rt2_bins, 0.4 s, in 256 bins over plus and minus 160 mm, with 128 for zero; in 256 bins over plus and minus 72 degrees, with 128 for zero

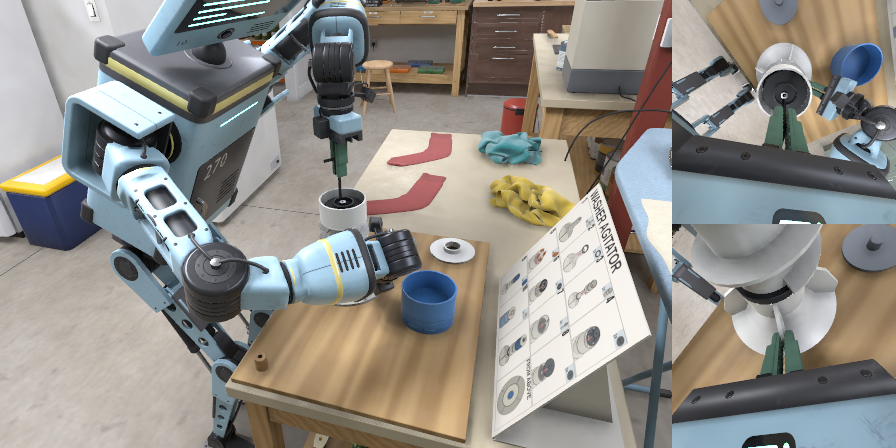R 472 -126 820, -46 48 -75, 72 69 0, 5. L 415 -70 1053, 0 0 -100, 73 -69 0, 6. Camera 698 -890 1443, -29 81 -51, 95 31 -5

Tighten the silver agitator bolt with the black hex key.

0 128 128 128 128 128 128 255 129 128 125 128 128 128 255
